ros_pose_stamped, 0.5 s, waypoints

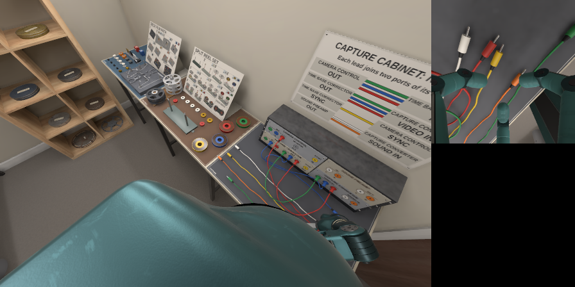R 371 -212 911, -12 0 -99, -99 5 12, 49, tips 0 -33 140, 29 17 140, -29 17 140. Base. Camera 81 48 1614, 40 37 -84, 68 -73 0
pose: {position: {x: 0.3711, y: -0.2124, z: 0.9112}, orientation: {x: 0.688, y: -0.724, z: -0.042, w: 0.041}}
gripper: {position: 0.0494}
thumb: {thumb_x: 0.0000, thumb_y: -0.0329, thumb_z: 0.1397}
index: {index_x: 0.0287, index_y: 0.0166, index_z: 0.1405}
middle: {middle_x: -0.0286, middle_y: 0.0165, middle_z: 0.1403}
base: {forward: 0.0000, left: 0.0000, turn_left: 0.000}

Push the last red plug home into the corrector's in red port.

pose: {position: {x: 0.3512, y: -0.2016, z: 0.8862}, orientation: {x: 0.679, y: -0.727, z: -0.073, w: 0.067}}
gripper: {position: 0.0691}
thumb: {thumb_x: 0.0000, thumb_y: -0.0424, thumb_z: 0.1511}
index: {index_x: 0.0378, index_y: 0.0217, index_z: 0.1510}
middle: {middle_x: -0.0376, middle_y: 0.0215, middle_z: 0.1513}
